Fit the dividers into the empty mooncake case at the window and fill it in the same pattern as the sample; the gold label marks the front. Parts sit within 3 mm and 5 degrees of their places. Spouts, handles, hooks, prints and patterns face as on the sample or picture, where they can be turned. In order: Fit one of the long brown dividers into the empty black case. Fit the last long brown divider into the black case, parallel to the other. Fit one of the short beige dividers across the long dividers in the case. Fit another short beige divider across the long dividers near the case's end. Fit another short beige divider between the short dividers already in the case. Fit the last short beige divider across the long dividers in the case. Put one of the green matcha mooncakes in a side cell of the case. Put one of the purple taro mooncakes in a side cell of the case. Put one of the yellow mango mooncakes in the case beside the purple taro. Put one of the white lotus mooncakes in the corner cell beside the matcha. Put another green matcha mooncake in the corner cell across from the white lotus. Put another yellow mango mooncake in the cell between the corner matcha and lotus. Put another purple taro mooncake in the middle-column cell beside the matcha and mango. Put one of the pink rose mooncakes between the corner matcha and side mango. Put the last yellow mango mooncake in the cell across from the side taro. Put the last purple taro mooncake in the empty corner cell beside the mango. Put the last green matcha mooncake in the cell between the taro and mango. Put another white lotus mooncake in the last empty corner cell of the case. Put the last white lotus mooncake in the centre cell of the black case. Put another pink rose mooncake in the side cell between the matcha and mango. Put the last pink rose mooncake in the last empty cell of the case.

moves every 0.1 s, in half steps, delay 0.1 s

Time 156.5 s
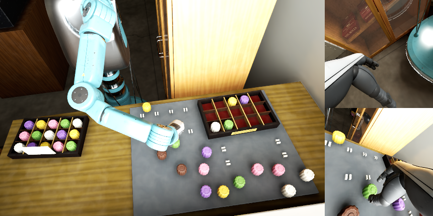C554 R502690347500600500557500582027t515518624i515576626m507543574e430632357 L389787565468594490411466471096t515512623i521394624m504394625e364665556

R500522500
R500514500
hold
R500500500
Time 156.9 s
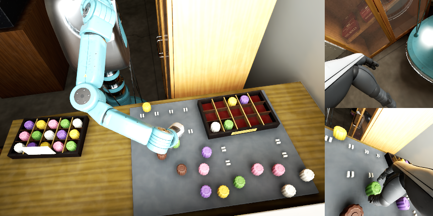C554 R502695347500600500557500582028t515517624i515577626m507543574e431634358 L389787565468594490411466471096t515512623i521394624m504394625e364665556

hold
Rt500501500i500498500
R500502500t500505500i500494500
Ri500494500
R500502500t500505500i500493500
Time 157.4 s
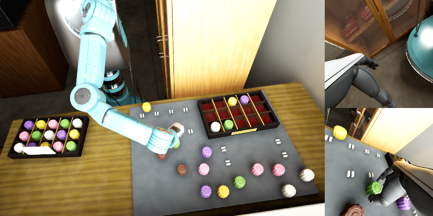C554 R502695347500600500557500582024t515519624i515573626m507543574e430634358 L389787565468594490411466471096t515512623i521394624m504394625e364665556

Rt500504500i500493500
Rt500501500i500497499
Rt501505499i501494498m500500498
Rm500500497
Rt500507499i500494499m500500497
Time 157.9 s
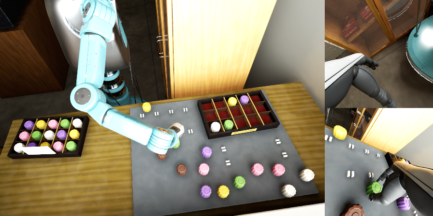C554 R502695347500600500557500582020t515521625i515569625m507543573e431634358 L389787565468594490411466471096t515512623i521394624m504394625e364665556

R500496500i500494499m500500497
R500490500m500500497
R500474500m500500497
R500454500
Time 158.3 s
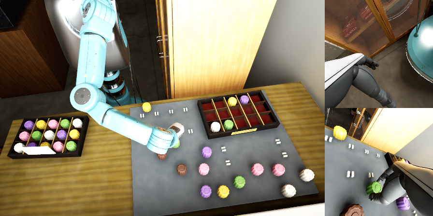C554 R502694347500600500557500582019t515522624i515569625m507544569e430634358 L389787565468594490411466471096t515512623i521394624m504394625e364665556

R515442516m500501498
R539440542500502500500e507478490
R557454563e523480490
R568474576
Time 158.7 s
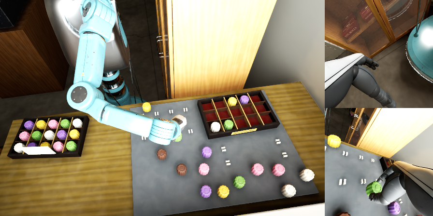C554 R507682353500600500558500582020t515522624i515569625m507544567e431629356 L389787565468594490411466471096t515512623i521394624m504394625e364665556

R574490581
R576496582
R576498582501502498500
R576500582e566472495
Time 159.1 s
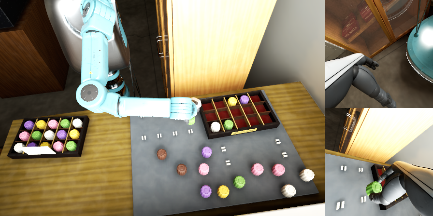C554 R523680370499600500558500581020t515522624i515569625m507544567e443627355 L389787565468594490411466471096t515512623i521394624m504394625e364665556

R572504580
R567506574
R554510558501502498500
R538514539
